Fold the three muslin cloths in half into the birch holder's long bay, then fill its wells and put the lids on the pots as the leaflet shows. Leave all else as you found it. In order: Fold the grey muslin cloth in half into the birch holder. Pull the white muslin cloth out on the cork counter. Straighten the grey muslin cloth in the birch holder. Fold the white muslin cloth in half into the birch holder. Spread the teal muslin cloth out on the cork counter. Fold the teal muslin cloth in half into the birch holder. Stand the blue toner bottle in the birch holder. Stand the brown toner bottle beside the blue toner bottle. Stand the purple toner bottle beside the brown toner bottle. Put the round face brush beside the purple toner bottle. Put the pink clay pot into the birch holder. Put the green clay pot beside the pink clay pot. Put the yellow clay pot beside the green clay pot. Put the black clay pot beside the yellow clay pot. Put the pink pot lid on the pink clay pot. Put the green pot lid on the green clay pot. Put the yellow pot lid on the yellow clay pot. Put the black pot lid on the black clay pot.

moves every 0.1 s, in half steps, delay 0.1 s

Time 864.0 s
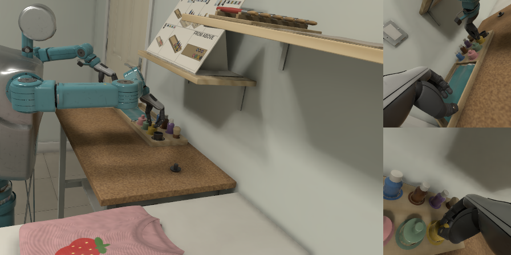C518 R477625616500600500599500489007t515535624i521555625m504558625e455578545 L412612682517598500402517502023t515472624i521435625m504434625e311586695

hold
hold
R500500500
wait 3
Rt500508498i499496499m500496498
Rt500502500i500499500m500499500
Rt500499500i500501500m500501500
Rt500499500i500501500m500502500
Rt500498500i500502500m500502500
Rt500498500i500503500m500503500
Rt500494500i500509500m500506500
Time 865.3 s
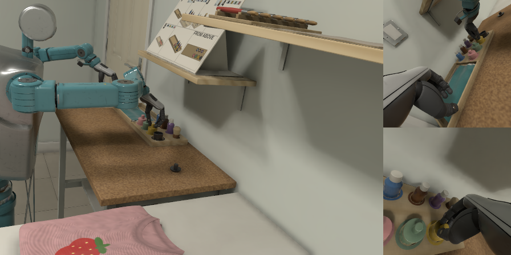C518 R477625616500600500599500489011t515533624i522558625m504561625e455578545 L412612682517598500402517502023t515472624i521435625m504434625e311586695

Rt500492500i500511500m500508500
hold
hold
hold
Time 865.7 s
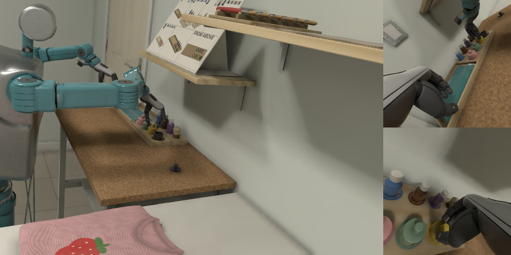C518 R477625616500600500599500489028t515525624i522568625m504568625e455578545 L412612682517598500402517502023t515472624i521435625m504434625e311586695

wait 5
R500498500
R500492500
R502484496
R507478481
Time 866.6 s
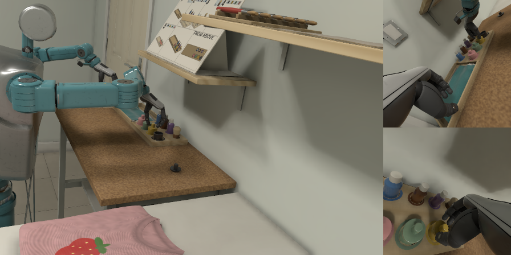C518 R477624616500600500599500489029t515525624i522569625m504569625e455578545 L412612682517598500402517502023t515472624i521435625m504434625e311586695

R513478463
R522488440
R528500424
R530506418e518502416
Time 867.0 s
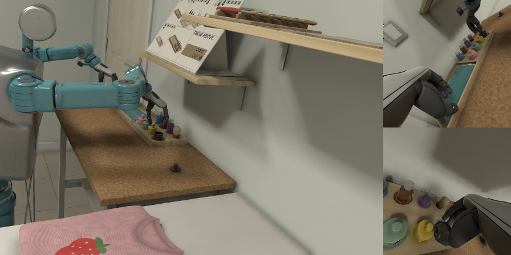C518 R481621606500600500599500489029t515524624i522569625m504569625e457576538 L412612682518598500402518502023t515472624i521435625m504434625e311586695

R530506418e512498419
R530506418
R532508417
R532510417
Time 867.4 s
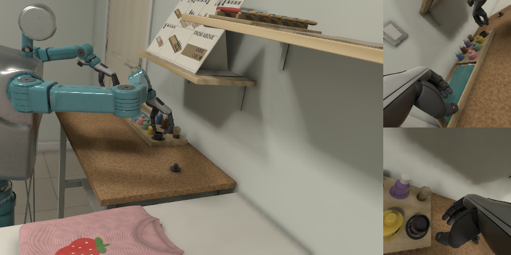C518 R488622586500600500599500489029t515524624i522569625m504569625e461578516 L412612682518598500402518502023t515472624i521435625m504434625e311586695

R532510419
R532512419
R534514419e486504425
R534514419e482502427
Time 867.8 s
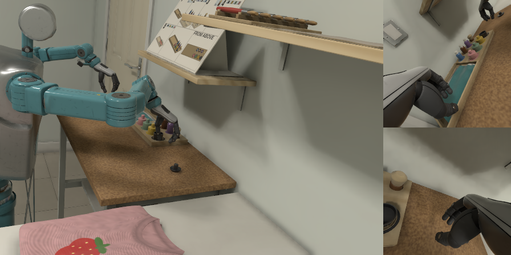C518 R495625569500600500599500490029t515524624i522569625m504569625e459580499 L412612682518598500402518502023t515472624i521435625m504434625e311586695

R534512419e478504427
R532514419
R532514421
R529512430
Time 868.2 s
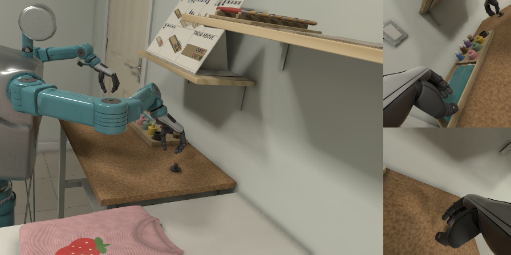C518 R501627554500600500599500489029t515524624i522569625m504569625e455580488 L412612682518598500402518502023t515472624i521435625m504434625e311586695

R524508442
R517506459
R512504471
R507502485
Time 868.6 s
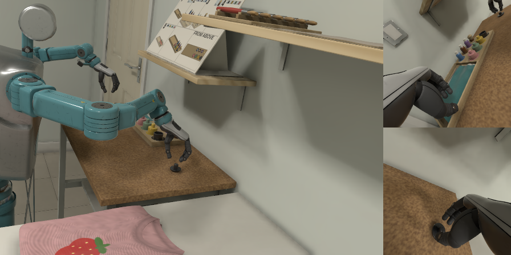C518 R506629543500600500599500489029t515524624i522569625m504569625e451582479 L412612682518598500402518502023t515472624i521435625m504434625e311586695

hold
hold
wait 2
R500504500
R502510500
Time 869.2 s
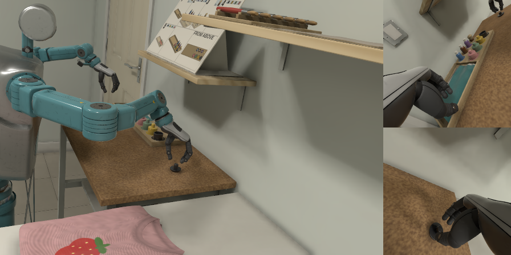C518 R507629542500600500599500489029t515524624i522569625m504569625e451582478 L412612682517598500402517502023t515472624i521435625m504434625e311586695

R502516498502500500500
R502518498
R500520498
R500520500
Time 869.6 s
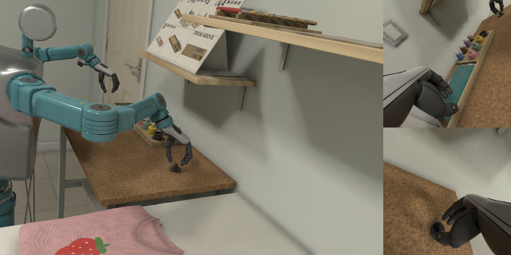C518 R507632542500600501599500489029t515524624i522569625m504569625e450584477 L412612682517598500402517502023t515472624i521435625m504434625e311586695

R500516502
R500512500
hold
hold
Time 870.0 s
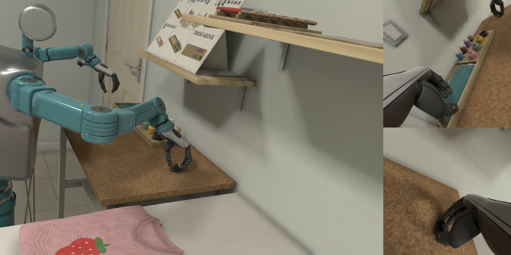C518 R507636542500600500599500489029t515524624i522569625m504569625e450585477 L412612682517598500402517502023t515472624i521435625m504434625e311586695

hold
Rt500506500i499495500m500495500
hold
Rt500506500i500495500m500495500
Rt500505500i500495500m500495500
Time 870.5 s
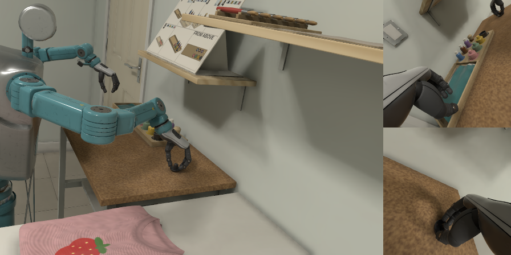C518 R507636542500600501599500489022t515528625i521566625m504565625e450585477 L412612682517598500402517502023t515472624i521435625m504434625e311586695

Rt500504500i500495500m500495500
Rt500504500i500495500m500495500
Rt500505500i500495500m500495500
Rt500503500i500495500m500495500
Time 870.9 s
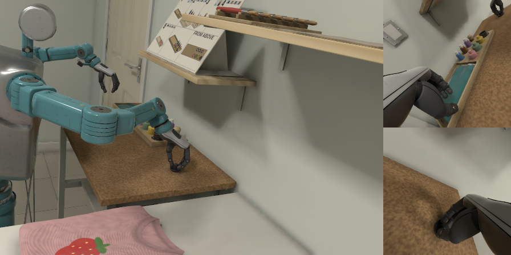C518 R507636542500600501599500489011t515533625i521559626m504559626e450585477 L412612682517598500402517502023t515472624i521435625m504434625e311586695

Rt500502499i500499499m500499499
Rt500507497i500497498m501498498
Rt501512496i500494498m501497498
Rt501514495i499492497m501495498
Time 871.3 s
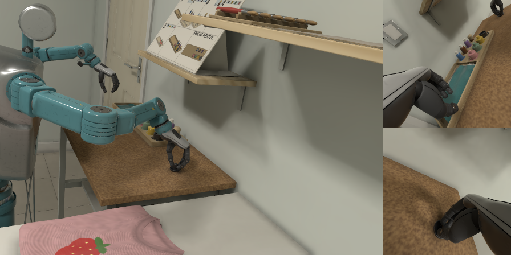C518 R507636542500600500599500489009t516535624i521558625m504559625e450585477 L412612682517598500402517502023t515472624i521435625m504434625e311586695

Rt501513496
Rt500510497i499494498m500495498
Rt500508498i500495499
Rm500496499
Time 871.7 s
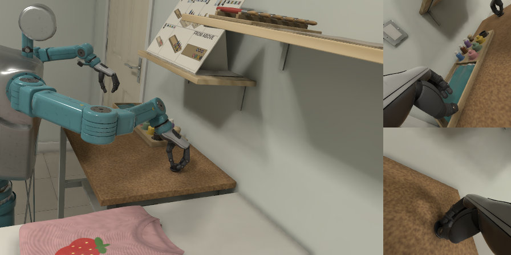C518 R507636542500600501599500489007t516535624i521557625m504559625e450585477 L412612682517598500402517502023t515472624i521435625m504434625e311586695

hold
hold
hold
hold
R500488502
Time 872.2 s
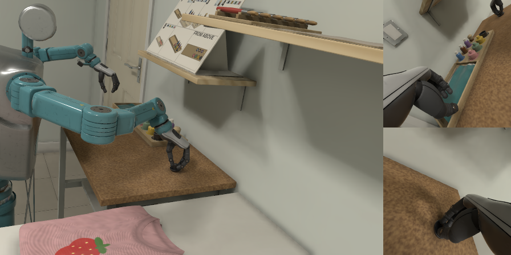C518 R507636542500600500599500489008t516535624i521557625m504558626e450585477 L412612682517598500402517502023t515472624i521435625m504434625e311586695

R500474502
R498458504e502480504
R497450510
R488456533498500500500
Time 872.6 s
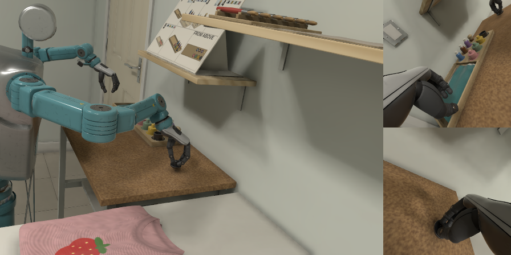C518 R507629542500600501599500489008t516535624i521557626m504558626e451581478 L412612682517598500402517502023t515472624i521435625m504434625e311586695

R480468560
R474480576
R472488582
R472494582e525490568
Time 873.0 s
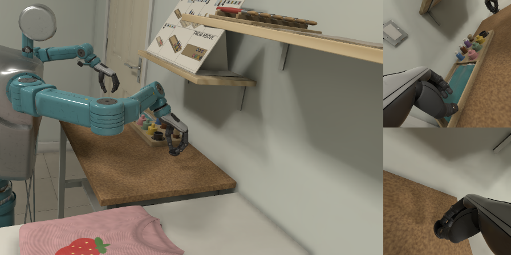C518 R503623553500600500599500489008t516535624i521557626m504558626e454580486 L412612682517598500402517502023t515472624i521435625m504434625e311586695

R472496582e521488571
R472494582e517488571
R472494582
R472494582t501510497i499495498m500495498
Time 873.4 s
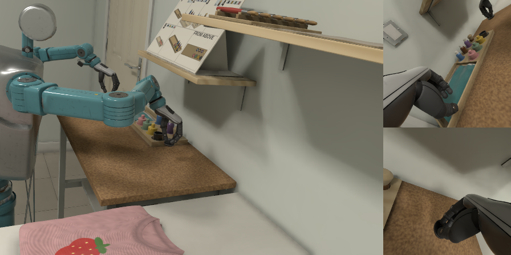C518 R497622570500600500599500489008t516535624i521557626m504558626e459578501 L412611682517598500402517502023t515472624i521435625m504434625e311586695

R472496584t501509497m500496498
R470494582
R472496580
R475500570t500511497i500494498m501496498e495494569
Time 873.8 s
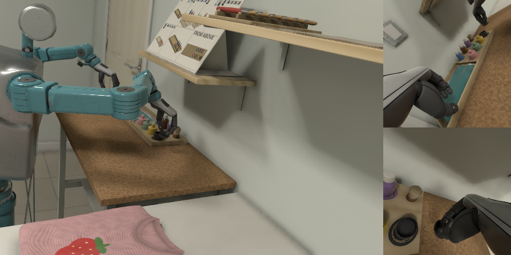C518 R491621588500600500599500489008t516535624i521557625m504558626e461577517 L412612682517598500402517502023t515472624i521435625m504434625e311586695

R476506558t500512496i500493497m501495497e494496557
R481508542t500510497i500494498m501496498e495500540
R486510529t500508497i499496498m500496498
hold
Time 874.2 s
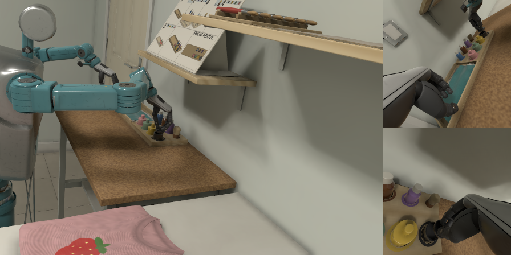C518 R486622600500600499599500489007t516535624i522557625m504558625e459577530 L412612682517598500402517502023t515472624i521435625m504434625e311586695

R498502504
hold
hold
R498500500
R498502498
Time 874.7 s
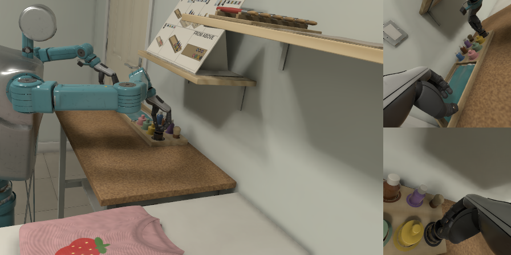C518 R485623602500600500599500489008t516535624i521557625m504558625e459577532 L412612682517598500402517502023t515472624i521435625m504434625e311586695

R498504498
R498506500
R498506500
R500506500
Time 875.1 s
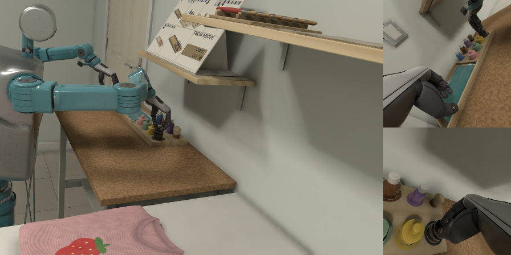C518 R485623602500600500599500489008t516535624i521557625m504558625e459578531 L412612682517598500402517502023t515472624i521435625m504434625e311586695

R502506500
R500506500
R500506500
R500506500
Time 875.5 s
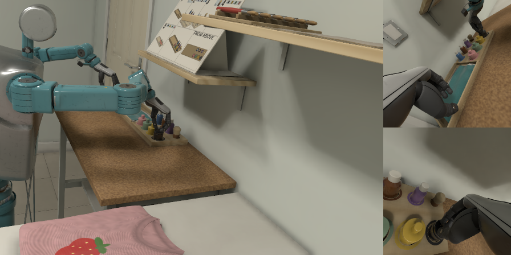C518 R484625602500600500599500489008t516535624i521557625m504558625e459579531 L412612682517598500402517502023t515472624i521435625m504434625e311586695

R500508500
R500508500
Rt500510497i500494498
Rt500511497m500495498
Rt500512497i500493498
hold
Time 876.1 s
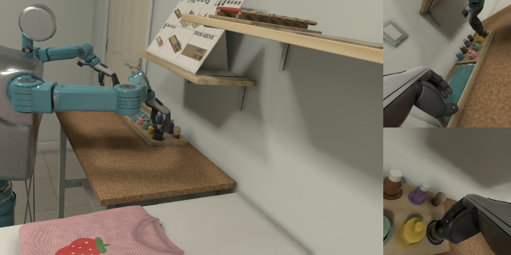C518 R484625602500600500599500489007t516536624i521557625m503558625e459579531 L412612682518598500402518502023t515472624i521435625m504434625e311586695

hold
R500500500
hold
hold
R500502500
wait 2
Rt500506498i499497499m501497499 Lt500504500i500495500m500495500
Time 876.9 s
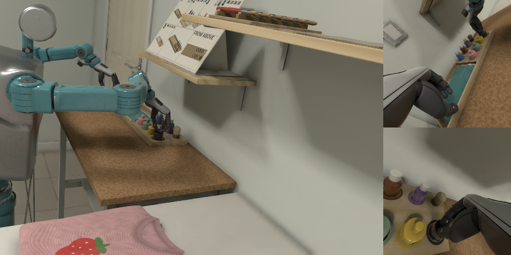C518 R484625602500600500599500489007t515536624i522556625m503558625e459579531 L412611682518598500402518502023t515472624i521435625m504434625e311586695

Rt500501500i500499500m500499500 Lt500510500i500489500m500490500
Rt500499500i500501500m500501500 Lt500515500i500485500m500485500
R500502498t500498500i500502500m500502500 Lt500518500i500483500m500483500
Rt500498500i500502500m500502500 Lt500516500i500485500m500485500
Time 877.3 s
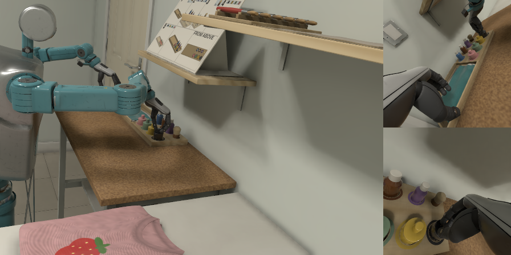C518 R484625602500600500599500489009t515534624i522558625m503559626e459579531 L412612682518598500402518502046t515484625i521422626m504422626e311586695

Rt500497500i500503500m500503500
Rt500491500i500509500m500509500
Rt499484500i500515500m500515500 Lm500498500
Rt499478499i500520500m501521499
